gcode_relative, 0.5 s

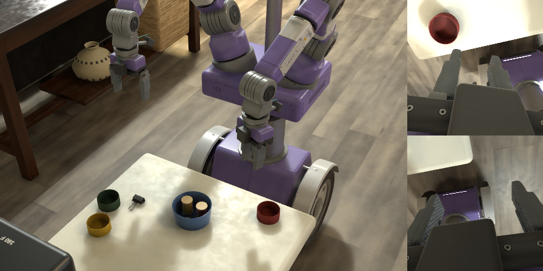R 487 -217 235, 0 0 -100, 0 -100 0, 94. L 517 205 164, 3 -2 -100, -41 -91 1, 38. Camera 1503 681 1059, -68 -43 -60, -52 85 -2

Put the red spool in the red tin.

T1 G91 G1 X0.0 Y-0.1 Z0.0
T2 G91 G1 X83.5 Y-62.5 Z-53.4 A-1.0 B-2.2 C-29.4 S37.9
